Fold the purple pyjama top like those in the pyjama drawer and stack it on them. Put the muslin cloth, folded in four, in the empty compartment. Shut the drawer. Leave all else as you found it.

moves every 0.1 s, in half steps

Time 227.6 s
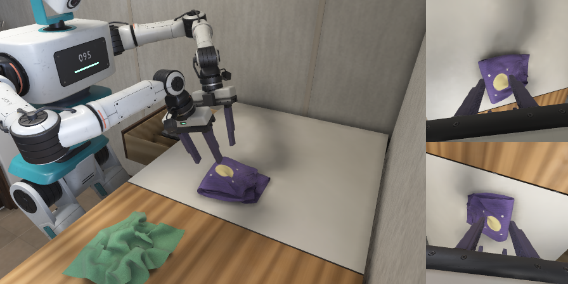C530 R498628442534593514412527538060e422573381 L508628466517595473588473462059e485555557

R481504508 L481504508502500500500
hold
R500500500 L500500500
hold
hold
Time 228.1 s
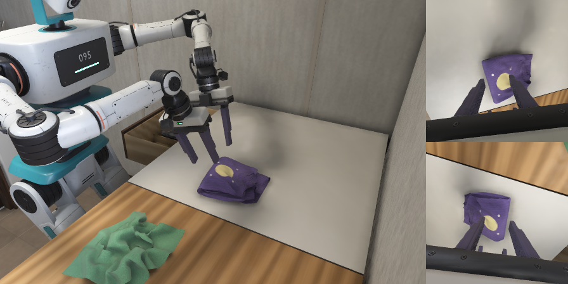C530 R497628443534593514411526538060e421573381 L506629466517595474589474462059e485554558

hold
R500500498496486498500 L498502500
R500500498493468491500 L498504502
R501500496488450486500 L500502502502498500500
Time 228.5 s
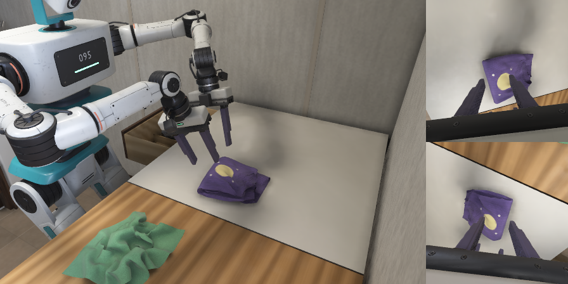C530 R497628443535592516408531522060e420573380 L506629466517595474589474462059e485555558

R501502494484438484500 L502500502
R501502494482432484500 L502500500502498498500
R501502494482430484500 L502500502502498498500
R501502496482430484500
